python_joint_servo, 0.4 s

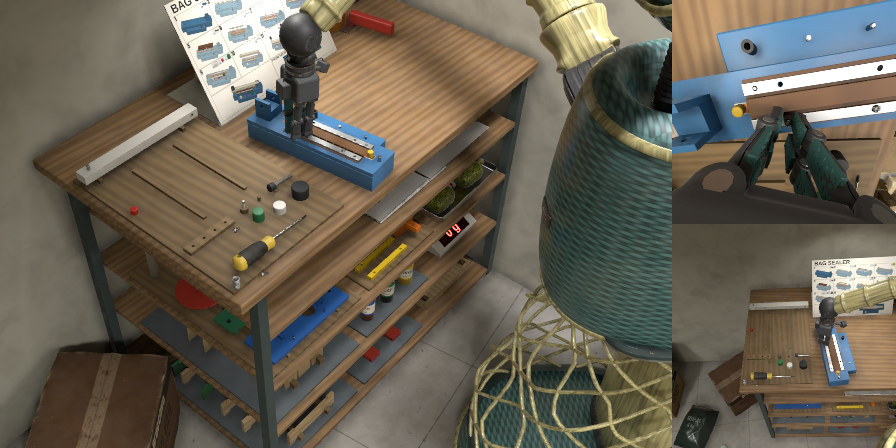R joints 145 49 18 114 -67 -54 7, 658 -389 84, 4 2 -100, -50 87 0, 15. Torso joints 578. Base. Camera 601 1130 1276, -1 -71 -70, -100 1 0
arm.servo_j([2.522, 0.860, 0.309, 1.997, -1.169, -0.939, 0.119])
arm.gripper.move(0.015)
torso.move(0.578)
base.move(0.000, 0.000, 0.000)

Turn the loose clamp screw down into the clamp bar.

arm.servo_j([2.461, 0.951, 0.427, 1.991, -1.203, -1.048, -0.714])
